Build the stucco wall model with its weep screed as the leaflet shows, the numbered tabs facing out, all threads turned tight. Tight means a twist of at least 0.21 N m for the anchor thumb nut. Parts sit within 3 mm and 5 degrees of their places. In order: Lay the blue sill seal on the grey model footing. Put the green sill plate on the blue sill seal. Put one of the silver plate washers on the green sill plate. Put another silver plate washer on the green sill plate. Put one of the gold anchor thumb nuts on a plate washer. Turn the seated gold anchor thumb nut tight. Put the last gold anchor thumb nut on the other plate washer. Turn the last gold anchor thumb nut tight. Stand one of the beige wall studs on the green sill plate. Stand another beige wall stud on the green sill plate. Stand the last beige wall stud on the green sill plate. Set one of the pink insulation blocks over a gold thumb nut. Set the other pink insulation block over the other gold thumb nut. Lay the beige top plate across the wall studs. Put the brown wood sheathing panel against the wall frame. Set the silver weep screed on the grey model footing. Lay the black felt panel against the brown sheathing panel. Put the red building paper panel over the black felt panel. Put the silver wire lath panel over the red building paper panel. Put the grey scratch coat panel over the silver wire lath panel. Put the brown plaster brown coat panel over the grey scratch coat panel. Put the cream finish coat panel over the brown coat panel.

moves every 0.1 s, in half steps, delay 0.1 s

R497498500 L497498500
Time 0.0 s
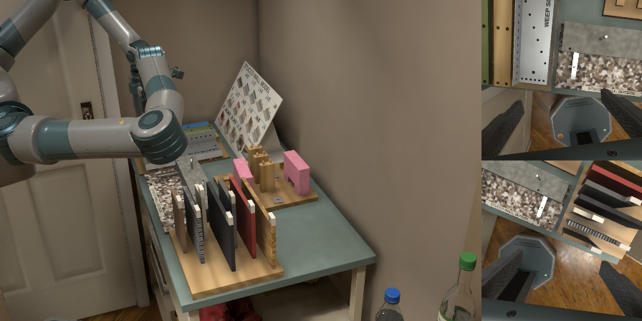C530 R437706616500600500554500416128e450651534 L412735712500600500554500416128e352614741

R497492500 L497492500
R496478502e502482504 L497480500e503486503
R496462502e502464504 L497462500e503468503
R496448502e502450504 L496450502e504454501
R494450500e503452503 L496452502e504456501
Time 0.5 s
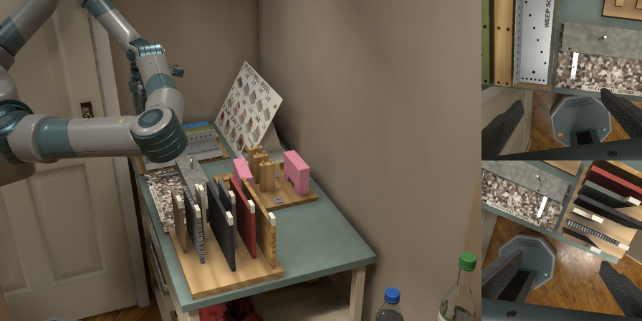C530 R437703617500600500554500416128e450649534 L412733712500600500554500416128e352612741

R496464499e502466501 L496466502e504470501
L497480500
hold
hold
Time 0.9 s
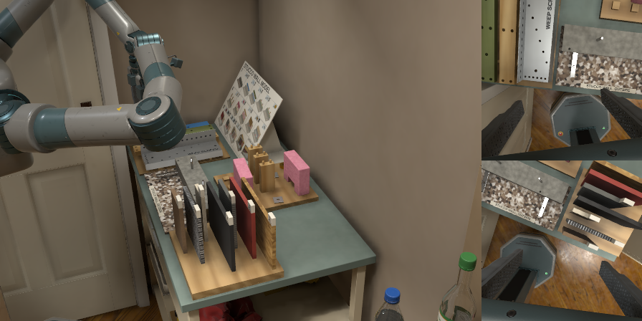C530 R437697616500600500554500416128e450643534 L412727712500600500554500416128e352606741

hold
hold
hold
B501498496
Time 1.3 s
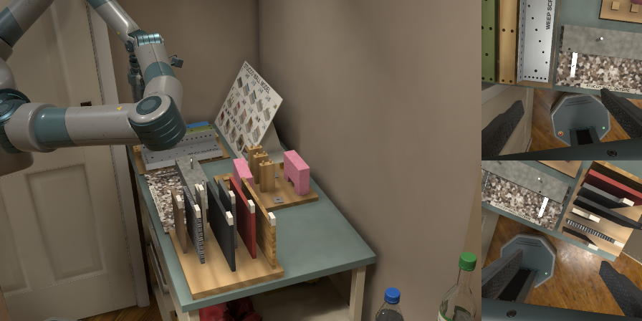C530 R437697616500600500554500416128e450643534 L412726712500600500554500416128e352605741

B505492487
B510484475
B515475463
B518468452
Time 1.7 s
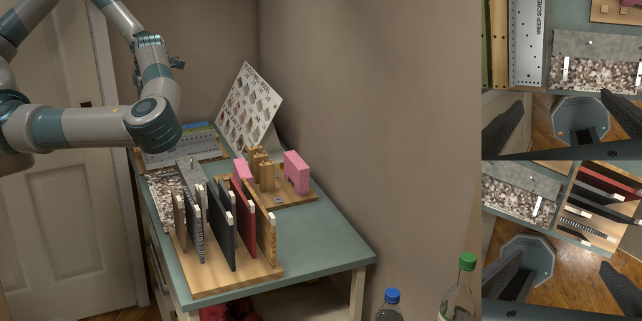C530 R440696609500600500550499413128e451643528 L420726706500600500550499414128e359605738

B521461441
B524456433
B526451426
B527448421
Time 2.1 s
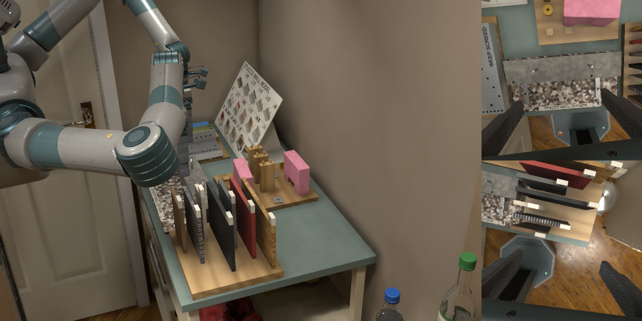C530 R454697576500600500534500406128e449643497 L450727676500600500535500406128e393605720

B528446418
B529446417
B529446418
B527447420
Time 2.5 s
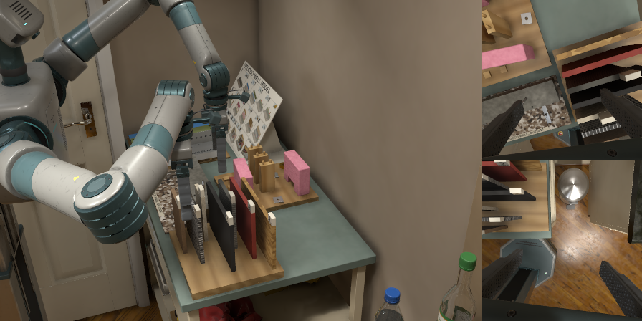C530 R462697530500600500512500401128e439643455 L481726627500600500512500401128e435605685

B526450425
B524455431
B521461440
B518468449
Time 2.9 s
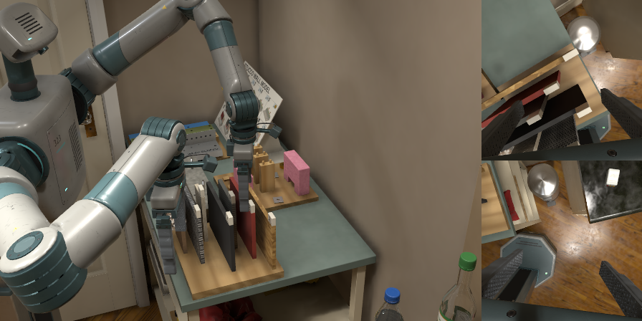C530 R459697487500600501491501400128e421643418 L498726579500600501491501400128e466605644

B514475461
B510483472
B506491485
hold
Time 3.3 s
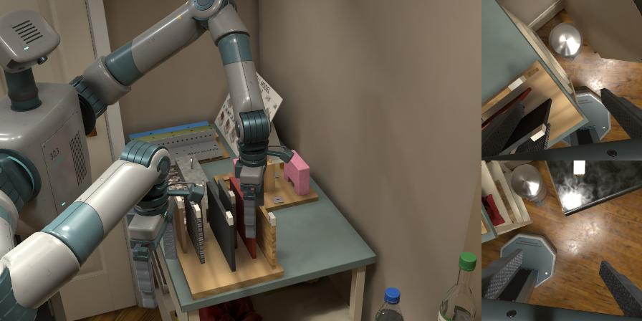C530 R455697467500600501481501402128e408642400 L503726554500600501481501402128e479605619

hold
hold
hold
hold
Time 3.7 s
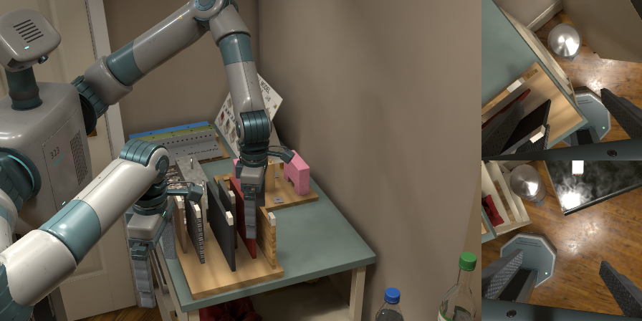C530 R455697468500600500481500402128e407642399 L503726555500600500481500402128e480605617

hold
R499498502
hold
hold
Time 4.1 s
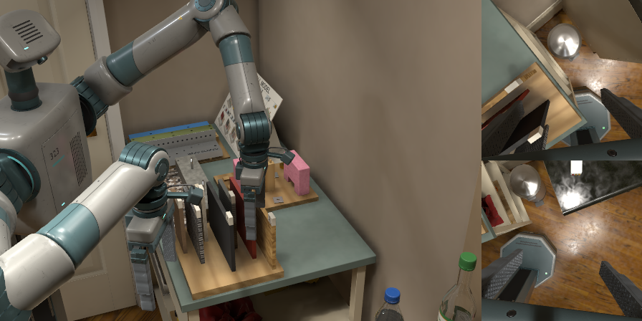C530 R455697467500600500480500402128e407643399 L503726554500600500481500402128e480605616

hold
hold
hold
L493496518e506510524
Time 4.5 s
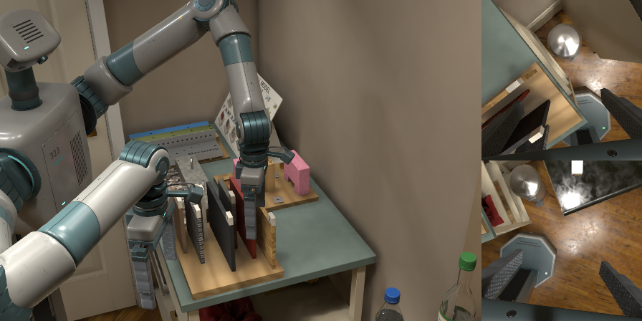C530 R455697467500600500481500402128e407643399 L503726554500600500481500402128e480605617

L485494540500498500460e506516555
L471490578500494500460e506526605
L458488608500488500460e499538646
L448488632500478500467e492554677
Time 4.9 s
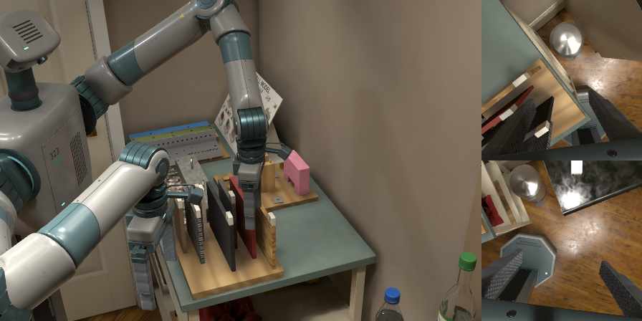C530 R455697467500600500481500402128e407643399 L501726560500600500482500402075e480606623

L445490642500468500500e480568690
L445494642500458500500e472584691
L449496635500452500500e462594680
L451498626500448500500e455596664
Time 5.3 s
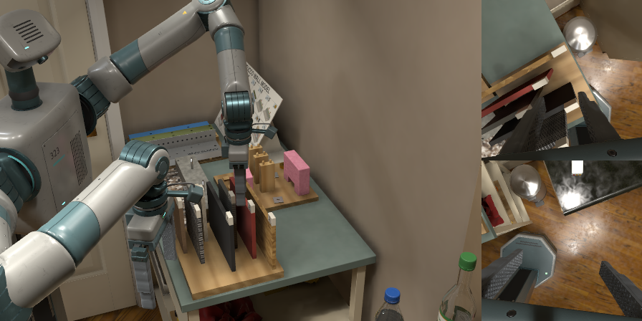C530 R455697468500600500481500402128e407643399 L493724581500600500499500400055e478615651

L454500619502446501500e447586646
L455502614502446501500e440580630
L455504611502446501500e432570618
L454504610503446500500
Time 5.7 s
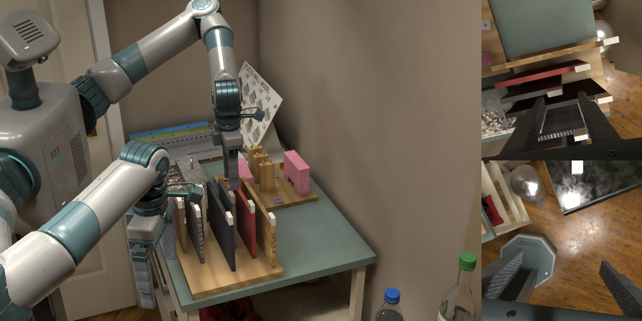C530 R455697468500600500481500402128e407643399 L487724599500600500527500404055e470629676

L454506610503444500500
L455506609503444500500e409564604
L456506610502444501500e403572596
L455506611502446501500e394572591
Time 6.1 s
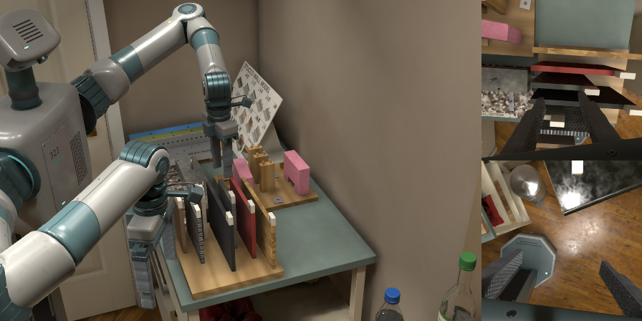C530 R455697468500600500481500402128e407643399 L480725616500600500554500416055e457638693

L457506613503446500500
L456508610503446500500
L456508610503444500500
L459510610503444500500
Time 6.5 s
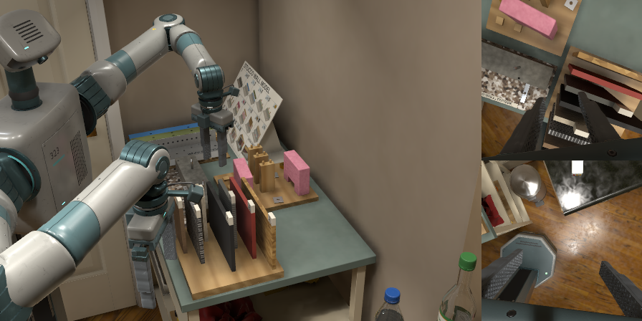C530 R455697468500600500481500402128e407643399 L474727633500600501576500435055e439649708

L459510610503444500500
L461512611503446500500
L462512612503446500500
L464514611503446500500
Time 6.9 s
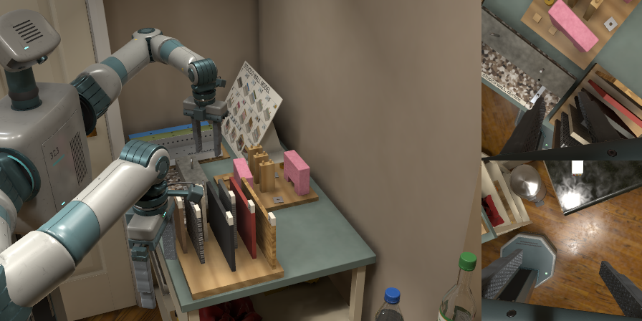C530 R455697468500600500481500402128e407643399 L468728650500600501591501459055e419663717

L465516612504444501500
L465520612504444501500
L466522611504444501500e395542506
L468524612504446498500e401530500
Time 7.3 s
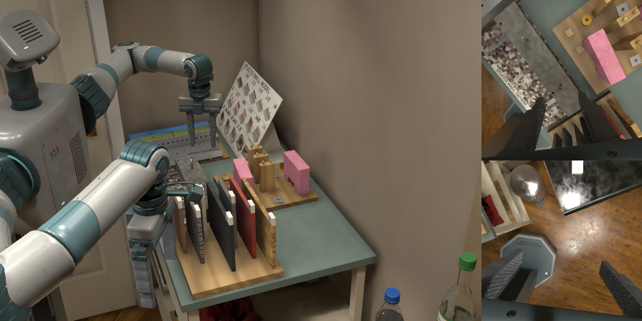C530 R455697468500600500481500402128e407643399 L463731668499600502599501488055e401675720

L469526610504446498500e405524498
L469528610504446498500e413520494
L469530610504444498500e421506494
L468532609504444498500
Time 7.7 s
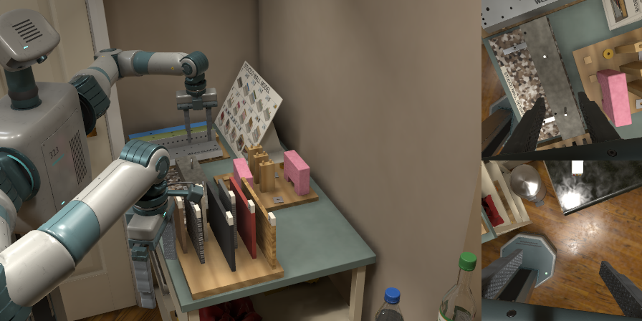C530 R455697468500600500481500402128e407643399 L459735685499600503599501517055e385680720

L469534610504444498500
L468534609504446498500
L469534608504446498500e444516489
L466534608504446498500e451522487
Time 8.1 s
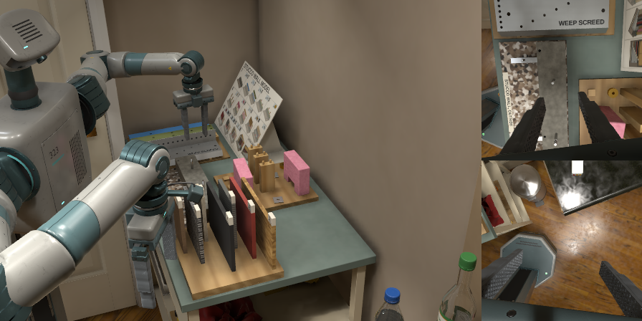C530 R455697468500600500481500402128e407643399 L454741701498600503589500545055e374680718

L465534606504444498500
L463532608504444498500
L462530607504444498500e467512490
L462528607505446497500e469516490
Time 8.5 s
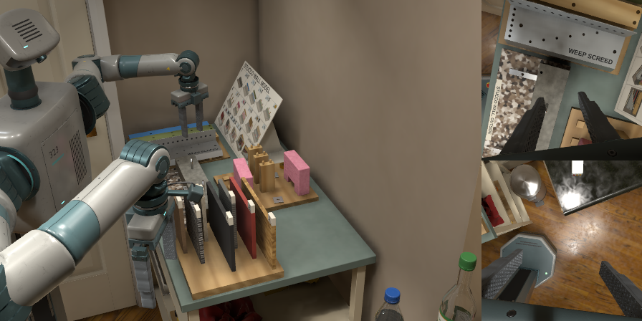C530 R455697468500600500481500402128e407643399 L450746718498600504572499569055e367683716

L460526605505446497500e472518489
L459526607505446497500e477516491
L456524607503446497500e485514493
L456522607503444497500e490512494
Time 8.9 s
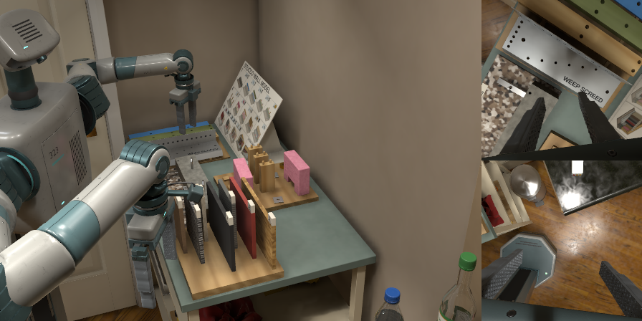C530 R455697468500600500481500402128e407643399 L444751735498600505550496587055e362686715

L456520607503444497500e495510496
L456520607505444497500e495510496
L455520606505446497500e503508500
L455520606505446497500e507506501
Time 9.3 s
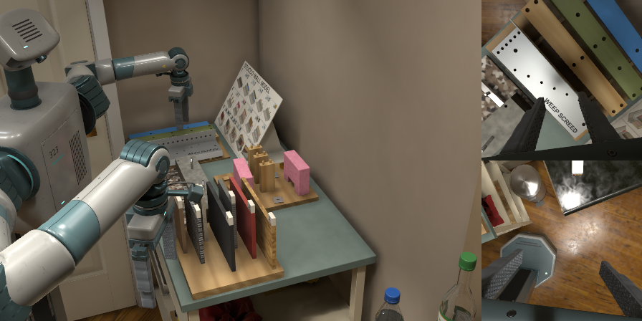C530 R455697468500600500481500402128e407643399 L438755751498600505522495597055e361687714

L453520607505446497500e516508503
L450522615505446497500e525508505
L446528622505448497500e535506509
L441534628504454498500e546502510
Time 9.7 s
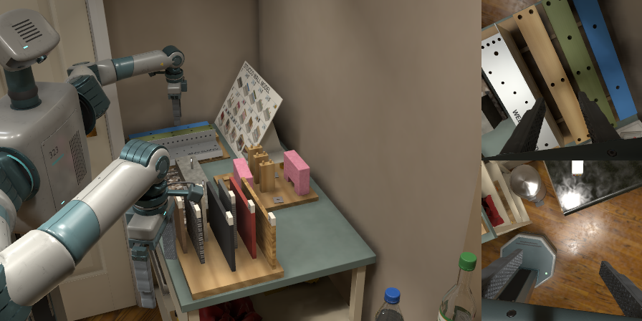C530 R455697468500600500481500402128e407643399 L431758768498600506493494600055e363689714

L441542631504460498500e562500513
L443554622504470498500e574502515
L452566606504480498500e583508513
L466566574e573522504
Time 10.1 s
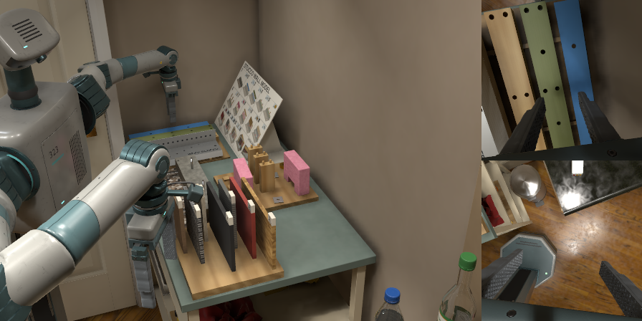C530 R455697468500600500481500402128e407643399 L422765788497600506472493596055e371689716

L479558543e554528498
L490538518
hold
hold
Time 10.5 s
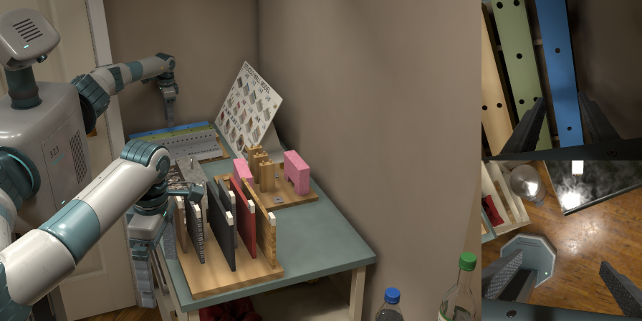C530 R455697468500600500481500402128e407643399 L419774795497600507469493595055e381692717

hold
hold
hold
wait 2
L497496497
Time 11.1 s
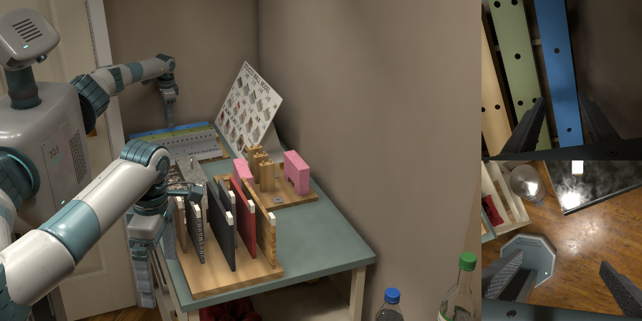C530 R455697468500600500481500402128e407643399 L419775795497600508470492595055e381693716

L495496496
hold
L497496497
hold
hold
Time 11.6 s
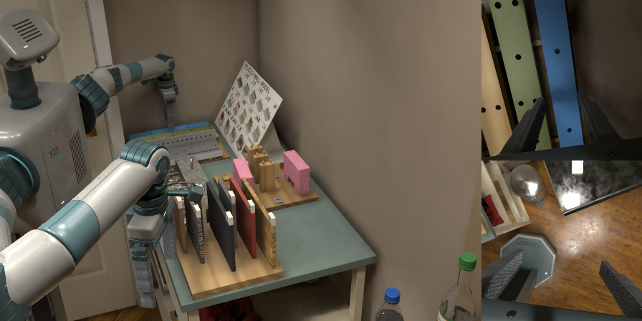C530 R455697468500600500481500402128e407643399 L419775795497600508470492595055e380693716

L496500505
L492508509500498500500
L492526509
L495542506
L497548503
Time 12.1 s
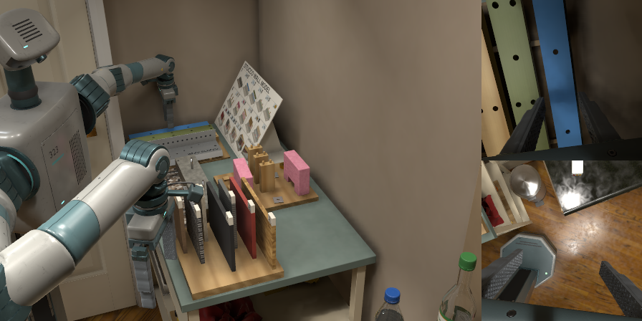C530 R455697468500600500481500402128e407643399 L418776796497600507469492595055e383693716

L497544500
L498530499
hold
hold
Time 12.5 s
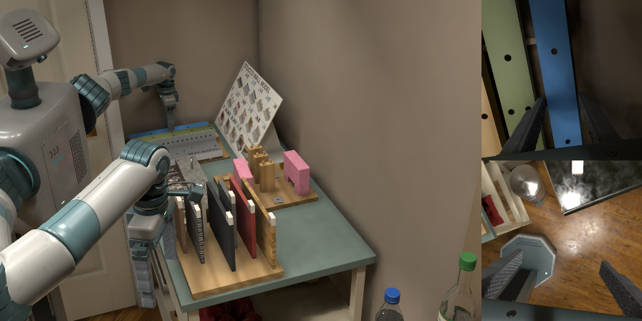C530 R455697468500600500481500402128e407643399 L418783797497600507469492595055e387696716

hold
hold
L498498499500500500489
hold
